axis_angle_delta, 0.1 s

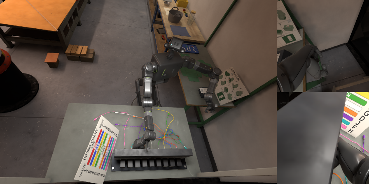R 623 -505 892, 40 8 -91, -37 -90 -24, 1, tips 15 35 105, 18 57 108, 7 45 62, -10 43 56, -22 42 51. L 544 306 964, 31 -20 -93, -25 -96 12, 14, tips 17 -27 106, 17 -68 108, 6 -44 74, -10 -41 66, -21 -39 60. Base. Camera 740 -746 2057, -48 33 -81, 37 92 15

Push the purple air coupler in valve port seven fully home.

right position: 0.7 -0.1 0.4; rotation: -0.25 -0.66 0.71 0.5; gripper: 0.0; thumb: 0.4 1.4 -0.7; index: 0.3 -1.6 -0.9; middle: 0.0 0.0 0.0; ring: 0.0 0.0 0.0; little: 0.0 0.0 0.0
left position: 0.1 0.0 0.0; rotation: 0.15 0.99 0.05 0.1; gripper: 1.4; thumb: 0.0 0.0 0.0; index: 0.0 0.0 0.0; middle: 0.0 0.0 0.0; ring: 0.0 0.0 -0.1; little: 0.0 0.0 -0.1
base: 0.0 0.0 0.0
